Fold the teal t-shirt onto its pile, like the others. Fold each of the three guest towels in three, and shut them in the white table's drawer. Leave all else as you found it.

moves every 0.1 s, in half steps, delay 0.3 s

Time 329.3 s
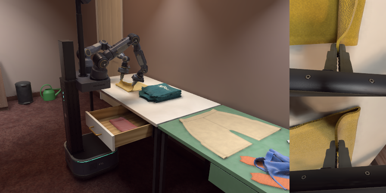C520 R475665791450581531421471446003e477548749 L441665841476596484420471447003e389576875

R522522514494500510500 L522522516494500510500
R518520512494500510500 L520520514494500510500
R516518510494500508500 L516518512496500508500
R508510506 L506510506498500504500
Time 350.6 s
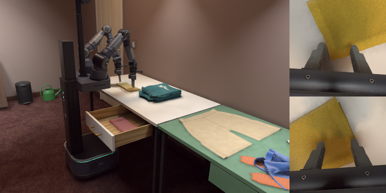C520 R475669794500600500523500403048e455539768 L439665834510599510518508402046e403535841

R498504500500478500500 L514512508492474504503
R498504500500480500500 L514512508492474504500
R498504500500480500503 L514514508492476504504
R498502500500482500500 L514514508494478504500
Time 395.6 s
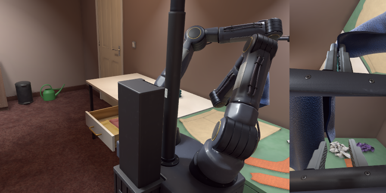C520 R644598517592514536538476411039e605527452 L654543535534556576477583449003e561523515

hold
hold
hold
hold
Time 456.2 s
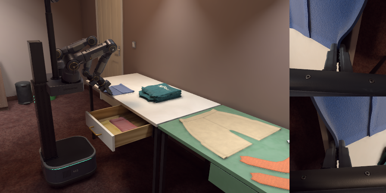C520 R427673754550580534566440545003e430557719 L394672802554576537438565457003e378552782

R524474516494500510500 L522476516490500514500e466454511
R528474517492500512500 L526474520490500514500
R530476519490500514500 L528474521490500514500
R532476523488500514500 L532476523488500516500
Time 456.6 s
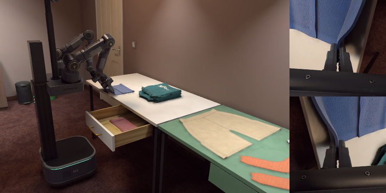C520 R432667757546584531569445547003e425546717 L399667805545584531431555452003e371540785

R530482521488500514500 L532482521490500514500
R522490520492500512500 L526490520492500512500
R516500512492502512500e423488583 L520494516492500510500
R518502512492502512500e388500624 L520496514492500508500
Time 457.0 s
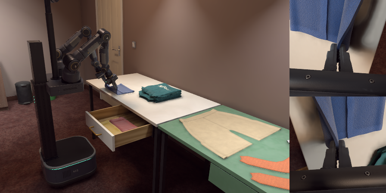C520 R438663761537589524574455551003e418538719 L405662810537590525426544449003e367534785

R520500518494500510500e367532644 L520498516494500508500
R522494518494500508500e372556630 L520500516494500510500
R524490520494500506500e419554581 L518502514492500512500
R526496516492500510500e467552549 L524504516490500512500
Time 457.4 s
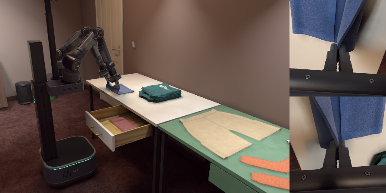C520 R443663765527594519578467553003e394537745 L411661814529594519423535447003e367535784

R532506515488500516500e499556534 L532506521488500514500
R536508519486500518500e514560528 L536508523488500518500
R534508519486500518500e526558520 L536508523488500518500
R530510517488500518500e536558513 L532510521486500518500
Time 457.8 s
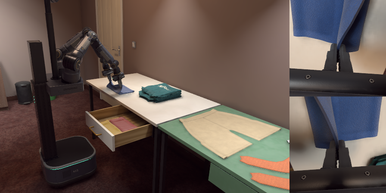C520 R449662769521597514580474554003e383546756 L416662817521597513420525445003e369538785

R526512514488500518500 L528512519486500518500
R524516514488500518500 L528514517486500518500
R522518512488502518500 L526518516488500518500
R518522510488500518500e548568495 L522522516488502518500
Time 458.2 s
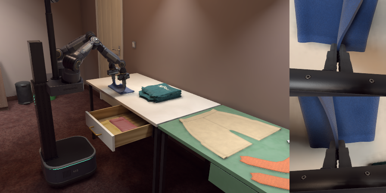C520 R456664774507600504582492556003e388558761 L424665823507600504418507443003e375547789

R516524510488500518500 L520524514488500516500
R512524508490500516500 L518524512488500514500
R512524506490500514500 L518524510488500514500
R508518504492500510500 L512518506492500510500
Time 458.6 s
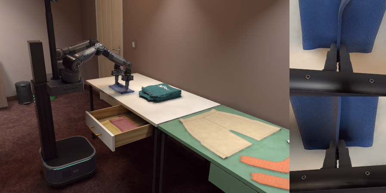C520 R462670777491599493582511556003e400575760 L430670827491599493418489444003e381567797

hold
L498498500500500500500
hold
hold
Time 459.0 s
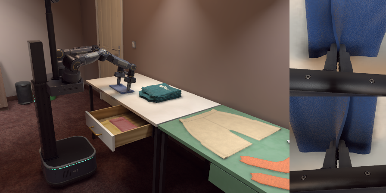C520 R464674778483598488581521555003e407583757 L433674828483598488419479445003e382580801

hold
R502500502500500502500 L500498500
R506500504 L504498502500500502500
R510500506 L504498504
R508500508 L504498504
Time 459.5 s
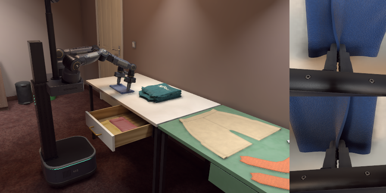C520 R464673778484598488581520555003e408584757 L433674829483598488419479445003e382581801

R508500508 L504498504
R508500504 L502500502
hold
hold
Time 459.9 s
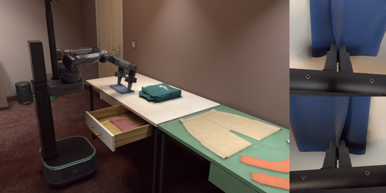C520 R466674780483598488581521555003e411588754 L435674830482598488419479445003e382585803

R498498500
R498498500
R498498498500500502500
hold
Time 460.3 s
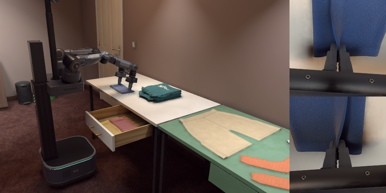C520 R467674781483598488581521555003e412588754 L435674830482598488419479445003e382586803

hold
hold
hold
hold
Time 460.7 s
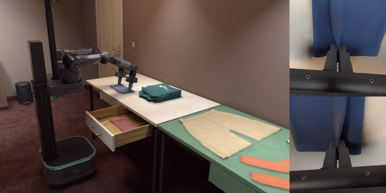C520 R467674781482598488581522555003e412589753 L435674830482598488419479445003e382586803

L496498500
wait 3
R498498498500500498510 L496496498502500500510
R498496498500500498517 L496494498502500500517
R496494498 L498494498
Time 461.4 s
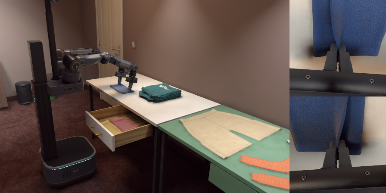C520 R467674781482598488581522555003e412589753 L435674830482598488419479445003e382586803

R498494498 L498494498500500498500
hold
hold
hold
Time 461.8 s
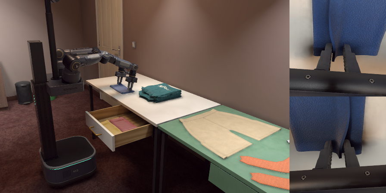C520 R467673781483598488581521555020e412588754 L435673830483598489419479445020e382584803

hold
hold
R496498498
R496498496
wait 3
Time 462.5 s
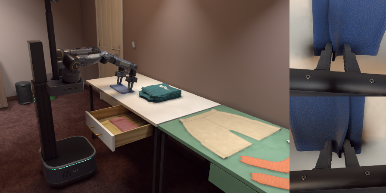C520 R467673781483598488581521555020e411588754 L435673830483598489419480445020e382584802

hold
B501500500
B503500500
B505500500
B506500500
B508500500
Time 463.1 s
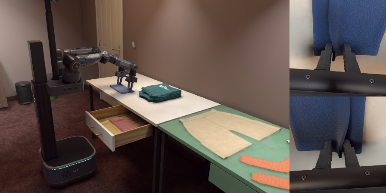C520 R467673781483598488581521555020e412588754 L436673830483598489419480445020e382584803

B509500500
B509500500
B509500500
B510500500
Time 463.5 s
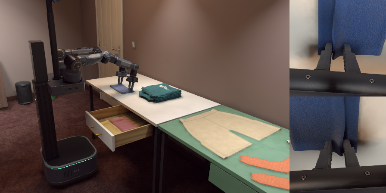C520 R469673782483598488581521555020e414588755 L438673832483598489419480445020e384584804

B510500500
B510500500
B509500500
B509500500
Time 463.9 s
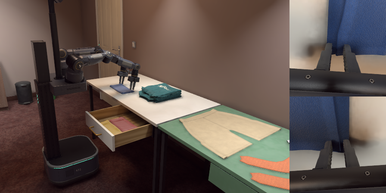C520 R473673785483598488581521555020e418588758 L442673834483598489419480445020e389584807

B508500500
B506500500
B505500500
B504500500
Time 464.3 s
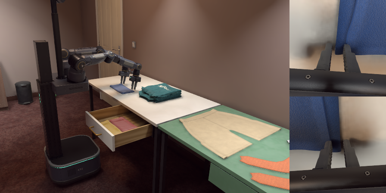C520 R477673787483598488581521555020e421588761 L445673837483598489419480445020e392584809

hold
hold
hold
R496490498502508496500 L496490496502492498500
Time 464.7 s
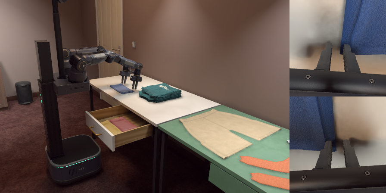C520 R478673788483598488581521555020e423588761 L447673838483598489419480445020e393583810

R494484498504516492503 L496484496506484494503
R492480498504518492500 L494480494508482492500
R492480498504520492504 L494480494508480494504
R494480498504522490500 L496482494508478494500
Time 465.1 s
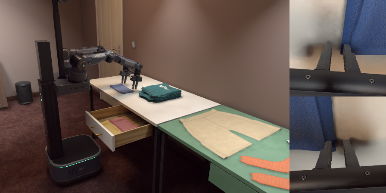C520 R478673788484598489583520553020e422586762 L447673837484598489420480443020e393582810

R492480498504524488500 L494482494508476492500
R490482496504526488500 L494482492508474492500
R490484496504526488504 L494482492510474492504
R492488496506526488500 L492488492510474492500
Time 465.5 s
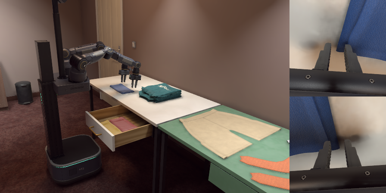C520 R477669788489599494591512540024e416579766 L446669837490599492429488430024e393571806

R492492496506528490500 L492492492508472492500
R488496494502530494500 L490496492506470496500
R486498494500532498505 L488498490502470498505
R486498494500532500500 L488498488500468500500
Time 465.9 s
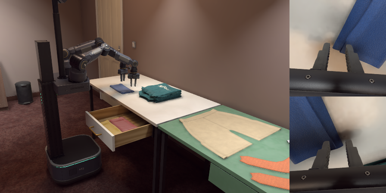C520 R475666787498600500598502519028e407571769 L444666835499600499446498416028e391561800

R486498492500532500500 L488498488500468500500
R484500490500532500500 L488500486500468500500e504500480
R482500490500532500505 L486498488500466500505
R484500492500534500500 L486500488500466500500
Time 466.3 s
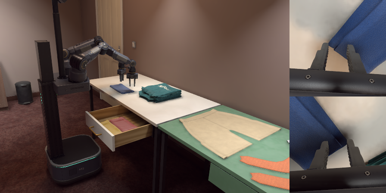C520 R473665786500600500600500495033e404571771 L442665833500600500468500405033e391558797

R484500492500534500500 L486500488500468500500e496490502
R482502490500532500500 L486502486500468500500e494488510
R482502490500530500504 L484502486500468500505e494490508
R482504490500530500500 L484502486500468500500e494490504
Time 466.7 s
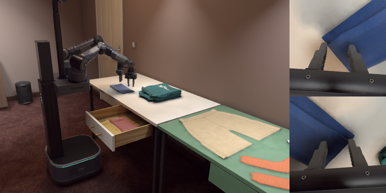C520 R470666785500600500596500473038e401570772 L440666831500600500490500401038e391557793

R484504490500530500500 L486502486500470500500e496492506
R484504490500530500500 L486504488500472500500e496494508
R484504490500530500505 L486506488500472500504e496496506
R484504490500528500500 L486506486500472500500e498498500
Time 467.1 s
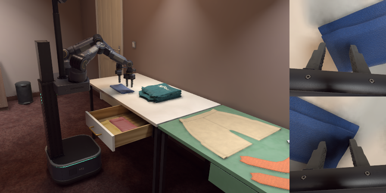C520 R466666783500600500587500451042e397570773 L437666828500600500514500401043e390554794

R484504490500526500500 L486504488500474500500e498498500
R484506490500524500500 L486506488500476500500e498498506
R484508490500524500503 L486506488500476500503e498498508
R484508492500522502500 L488506490500478500500e500500504
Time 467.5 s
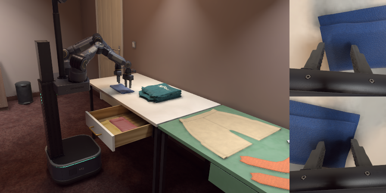C520 R463668781500600500572500431047e394571775 L434668825500600500538500407047e389552795

R486506492500518500500 L490506490500480500500e500500504
R492502494500512500500 L494504492500488500500
R496500498
hold
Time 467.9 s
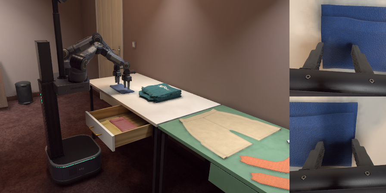C520 R460670779500600500559500419050e391571775 L431670823500600500553500415050e388551796

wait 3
R500498498
hold
R500498500
hold
hold
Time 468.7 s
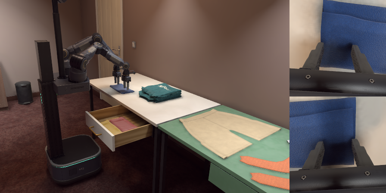C520 R459670779500600500556500417050e391571775 L431670823500600500556500417050e388551796

L500498498
R500504498 L500502498
R500510498 L500510500
R498516500 L500516500
R498520500 L498520498
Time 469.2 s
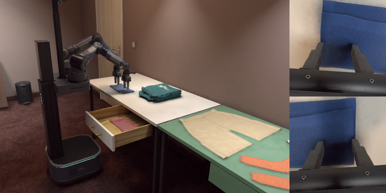C520 R459670779500600500556500417050e392571775 L431670823500600500556500417050e388551796

R498520498 L498520498
R498520498 L500520500500500498500
R498520500 L500518500
R498518500 L498518500
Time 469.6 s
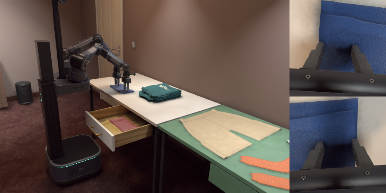C520 R459675779500600500556500417050e393574776 L431675823500600500556500417050e390554797

R498514500 L498514500
R498508500 L498510500
R498506500500500500500 L498506500
hold
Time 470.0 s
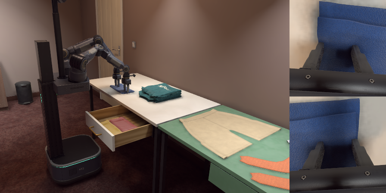C520 R459677779500600500556500417050e393576776 L431677823501600500556500417050e390556798

R498504500
L498504500
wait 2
R498504500502500500490 L500504498500500500491
R496504502502500500490 L500504496
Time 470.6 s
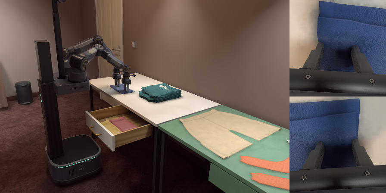C520 R459677779500600500556500417050e393576776 L431677823501600500556499417050e390556798

R494504504500500500490 L502504494500500500490
R494504506 L502504494502500500490
R494504506500500500490 L502504494502500500490
R494504502500500500490 L500506494500500500492
R494504504500500500490 L500504494500500500490
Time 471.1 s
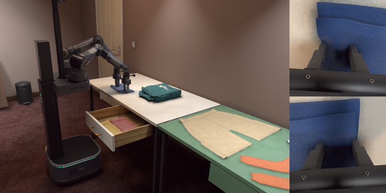C520 R459677780500600500556500417042e393576776 L432677822501600500556499417036e390556797

R496504502500500500490 L500504496
R494506502500500500490 L500506496500498502490
R496506500498500500490 L500504494
R494504502498500500490 L500506494502500502492
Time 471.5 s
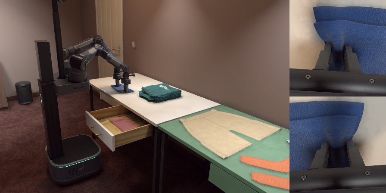C520 R458677782500600501556500417026e392575776 L433677821501600500556499417023e391556796

R494504502500498498491 L500506494
R492504504500498498492 L502506490502502500493
R500498500500500500493 L498500498500500500493
R500498498498500500493 L494502500500500502494
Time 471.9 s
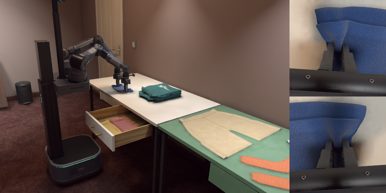C520 R457677782500600501556501417014e392576776 L433676821501600500557499418014e391556796

R500502498498500500493
R500502496 L496502500
hold
hold
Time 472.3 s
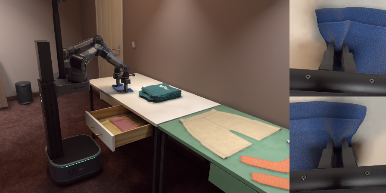C520 R457677783499600501555501417013e392575776 L434676820501600499557499418012e391556796

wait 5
R500502498 L496502502
R502502502 L496502506 B498499500
R504502508 L498502512 B496497500
R506502510 L500502516 B493495500
R508502514 L504502522 B492494500
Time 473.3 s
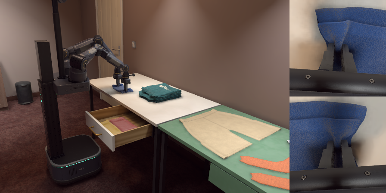C520 R457677783499600501556501417013e392576776 L434676821501600499557499418012e391556796

R508502518 L504502524 B490493500
R510502522 L504502528 B489492500
R510502524 L507502530 B488491500
R510502524 L507502530 B488491500
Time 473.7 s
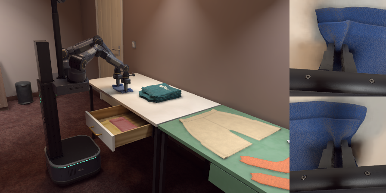C520 R458676783499600501556501417013e391577772 L434676821501600499557499418012e389558795

R510502522 L507502530 B488491500
R510502522 L504502528 B489492500
R508502520 L504502524 B490493500
R508502516 L504502522 B491494500
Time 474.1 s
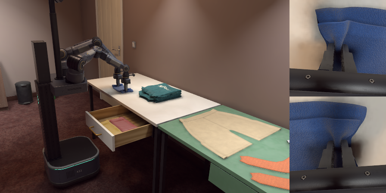C520 R457676783499600501556501417013e391579767 L434676821501600499557499418012e388560793

R506502512 L502502518 B493495500
R504502508 L500502514 B495496500
R502502502 L498502508 B497498500
hold
